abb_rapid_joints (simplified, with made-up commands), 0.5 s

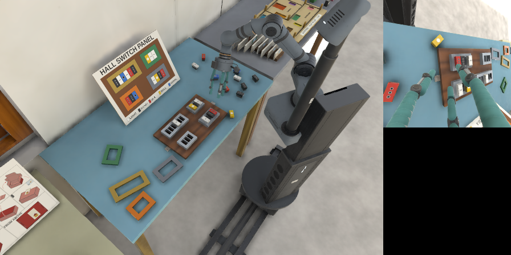R joints 21 -73 42 89 -119 -69 156, 328 374 1042, -46 33 -82, -81 23 54, 64. Torso joints 840. Base. Camera -592 906 2219, 53 -22 -82, -36 -93 1
MoveAbsJ [20.5,-72.7,41.5,88.7,-119.5,-68.9,155.5], v10, fine, tool0;
g_MoveTo 64.5;
Set_torso [840.3];
Set_base [0.0,0.0,0.0];

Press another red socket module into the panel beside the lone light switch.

MoveAbsJ [23.6,-83.1,32.2,93.6,-146.9,-56.9,147.2], v100, fine, tool0;
Set_base [-0.1,0.0,0.0];
